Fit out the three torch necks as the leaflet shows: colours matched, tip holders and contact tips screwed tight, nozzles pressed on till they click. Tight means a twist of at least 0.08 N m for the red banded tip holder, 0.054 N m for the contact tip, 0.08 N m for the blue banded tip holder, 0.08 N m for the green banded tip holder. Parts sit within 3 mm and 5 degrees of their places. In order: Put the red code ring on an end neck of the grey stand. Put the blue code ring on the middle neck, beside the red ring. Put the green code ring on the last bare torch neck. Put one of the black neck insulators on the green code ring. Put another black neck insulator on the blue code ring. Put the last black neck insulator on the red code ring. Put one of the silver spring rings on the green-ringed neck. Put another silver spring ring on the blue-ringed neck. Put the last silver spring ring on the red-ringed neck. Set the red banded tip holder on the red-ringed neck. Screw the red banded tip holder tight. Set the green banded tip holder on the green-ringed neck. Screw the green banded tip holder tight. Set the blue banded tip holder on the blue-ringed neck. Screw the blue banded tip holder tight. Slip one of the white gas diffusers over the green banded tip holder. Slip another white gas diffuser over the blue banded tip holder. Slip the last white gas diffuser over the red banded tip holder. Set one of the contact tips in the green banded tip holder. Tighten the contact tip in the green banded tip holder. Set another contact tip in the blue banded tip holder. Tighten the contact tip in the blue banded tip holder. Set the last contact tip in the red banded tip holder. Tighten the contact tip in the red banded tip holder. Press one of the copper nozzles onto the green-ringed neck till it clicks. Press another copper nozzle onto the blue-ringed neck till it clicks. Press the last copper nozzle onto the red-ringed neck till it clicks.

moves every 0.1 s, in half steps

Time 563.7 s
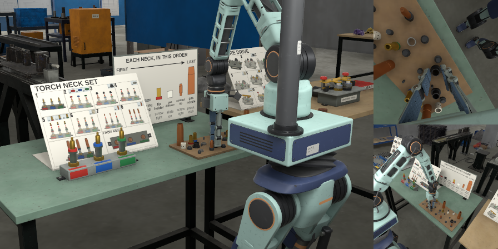C516 R529635676500600500535500406030e546487641

R500500500
hold
hold
hold
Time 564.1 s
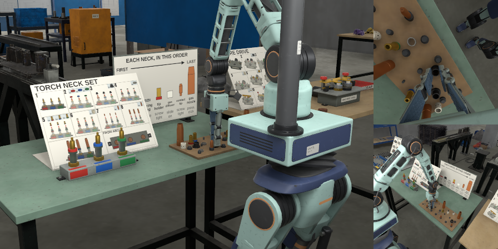C516 R529635676500600500535500406020e546487641

hold
hold
R500488500
R500474500
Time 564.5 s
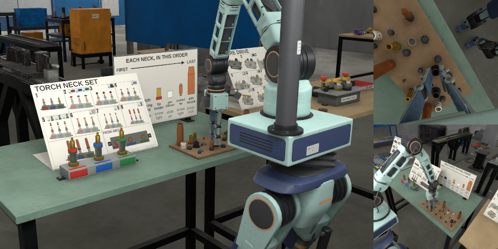C516 R529633676500600500535500406019e546486641

R498458499
R493448496500502500500
R471444486500508500500
R444448473500512500500
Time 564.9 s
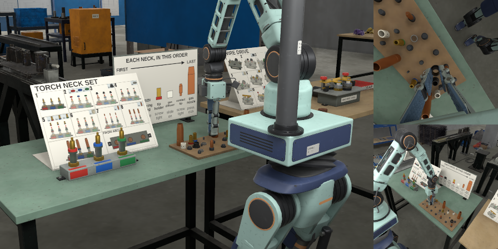C516 R525622674499600501531501405019e548479634

R416452462500514500500
R398456453498516501500
R393462448498516501500
R393468448500516500500
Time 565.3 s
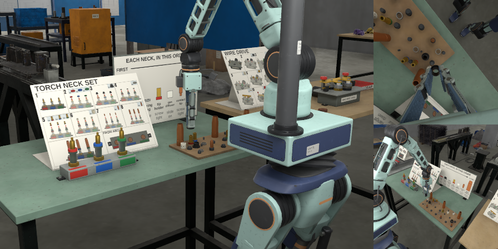C516 R503613664500600500519500402019e540476622

R391472449500518500500
R390474447498518501500
R388476446498518501500
R388478446501516502500e451514462
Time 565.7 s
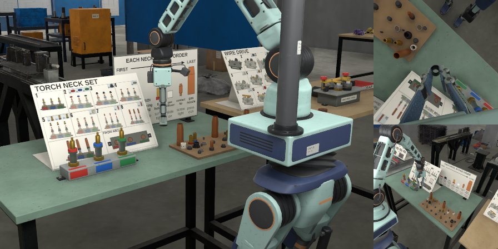C516 R479608652501600500506500400019e530477614

R388480446501516502500e449518463
R390482447501518502500
R396484452501516502500
R405488453498514501500
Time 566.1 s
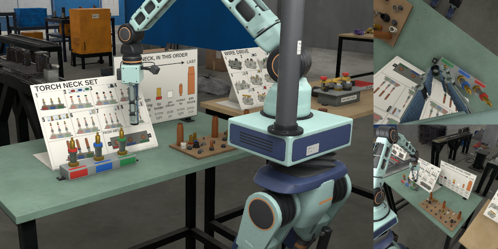C516 R456604641501600500494500400019e519482607

R433494466
R458500479
R481502491501500502500
R493502498
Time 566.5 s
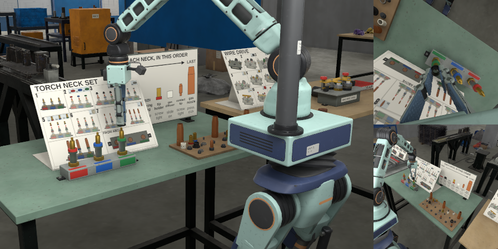C516 R448604637501600500491500400019e513486605

R498500501501500502500
R500500500
hold
hold
R500510500
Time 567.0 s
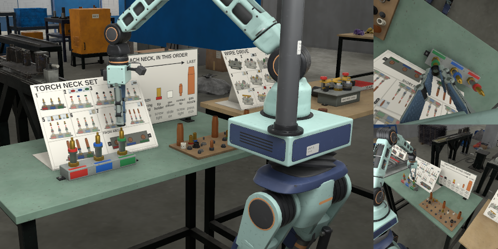C516 R448604637500600500491500400019e513486605

R500520500
R500528500
R500530500
R500536500
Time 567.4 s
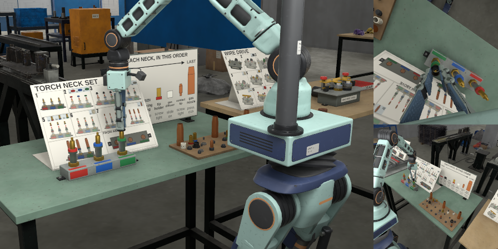C516 R448609637500600500491500400019e512488606

R501536502
R501524502
R500512500
R500504500
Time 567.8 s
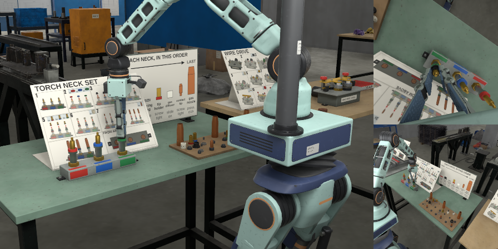C516 R448614637500600500491500400019e510491607

hold
hold
hold
R500500500500500500510
hold
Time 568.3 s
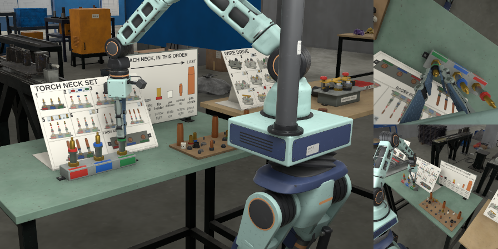C516 R448615637500600500491500400021e509491607

hold
hold
R500490500
R500476500
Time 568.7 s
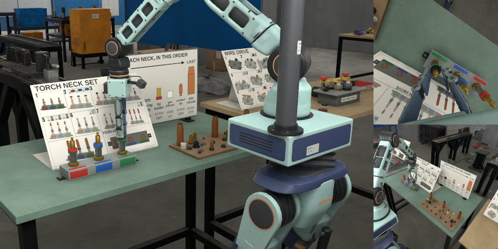C516 R448614637500600500491500400030e510490607

R505460503
R512448507
R535452519
R561468538
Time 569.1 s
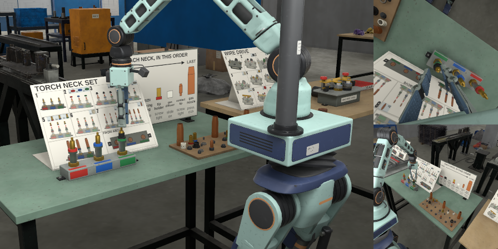C516 R451604639500600500491500400030e515484606

R584492552
R599512560
R606526562
R606536562e532492530
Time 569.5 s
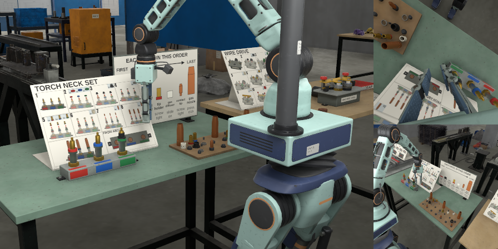C516 R472606651499600500491500400030e525479612

R604542561
R603546559
R601552560
R599558560
